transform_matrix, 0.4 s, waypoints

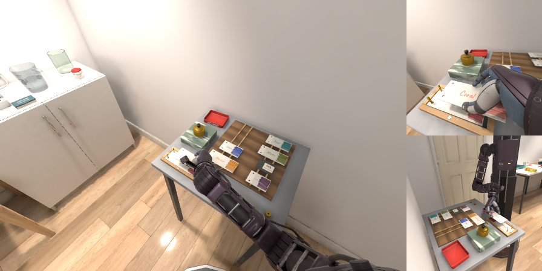R 523 -41 840, 50 50 -71, 71 -71 0, 27, tips 13 11 104, 13 64 105, 5 38 54, -8 36 48, -18 35 44. Base. Head -10 47. Camera 130 -15 1387, 68 -12 -73, -17 -99 0
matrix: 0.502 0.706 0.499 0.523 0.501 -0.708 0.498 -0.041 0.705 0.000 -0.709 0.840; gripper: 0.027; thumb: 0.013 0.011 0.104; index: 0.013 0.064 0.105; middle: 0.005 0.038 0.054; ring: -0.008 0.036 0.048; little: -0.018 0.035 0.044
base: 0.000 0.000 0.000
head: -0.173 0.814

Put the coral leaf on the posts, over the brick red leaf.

matrix: 0.500 0.708 0.499 0.530 0.501 -0.706 0.500 -0.024 0.706 0.000 -0.708 0.839; gripper: 0.012; thumb: 0.013 0.019 0.103; index: 0.013 0.056 0.104; ring: -0.008 0.035 0.048; little: -0.017 0.034 0.045
